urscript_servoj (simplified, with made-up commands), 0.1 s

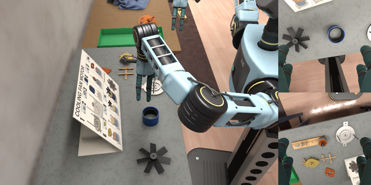R joints 0 129 23 112 -45 91 122, 373 -298 339, 2 2 -100, 1 100 2, 112, tips 19 -66 131, 19 66 131, -19 66 131, -19 -66 131. L joints 117 33 -97 93 -67 97 -30, 468 115 278, 0 0 -100, 0 -100 0, 112, tips 19 66 131, 19 -66 131, -19 -66 131, -19 66 131. Torso joints 718. Base. Camera 370 737 866, 14 -70 -70, -98 -17 -3
right: servoj([-0.0033, 2.2539, 0.4043, 1.9534, -0.7916, 1.5911, 2.1329])
right: rq_move(0)
right: set_thumb([0.019, -0.066, 0.131])
right: set_index([0.019, 0.066, 0.131])
right: set_middle([-0.019, 0.066, 0.131])
right: set_ring([-0.019, -0.066, 0.131])
left: servoj([2.0408, 0.5742, -1.6958, 1.6148, -1.1721, 1.6868, -0.5308])
left: rq_move(0)
left: set_thumb([0.019, 0.066, 0.131])
left: set_index([0.019, -0.066, 0.131])
left: set_middle([-0.019, -0.066, 0.131])
left: set_ring([-0.019, 0.066, 0.131])
set_torso([0.718])
set_base([0.000, 0.000, 0.0000])

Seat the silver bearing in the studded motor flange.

right: servoj([0.1187, 2.1537, 0.2647, 1.8957, -0.8408, 1.6055, 2.0438])
left: servoj([2.0415, 0.5751, -1.6957, 1.6172, -1.1721, 1.6869, -0.5295])
